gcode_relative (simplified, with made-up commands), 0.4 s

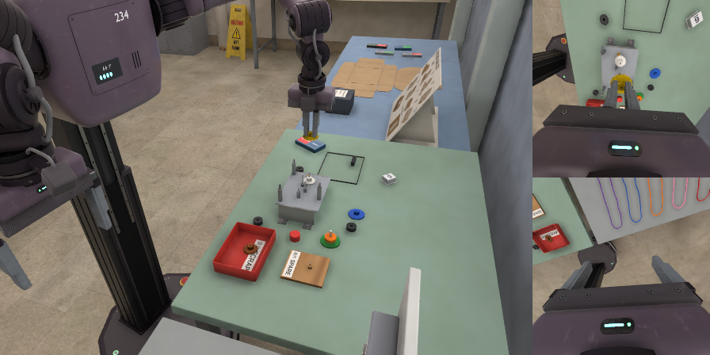R 416 -359 360, 0 0 -100, 0 -100 0, 110. L 446 299 222, 0 0 -100, 98 22 0, 12. Base. Camera 845 -512 711, -46 68 -58, 85 53 -5

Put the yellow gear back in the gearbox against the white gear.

T1 G91 G1 X0.4 Y-0.1 Z-0.2
T2 G91 G1 X-10.8 Y-15.0 Z-78.7 A0.0 B0.0 C0.0 S0.0
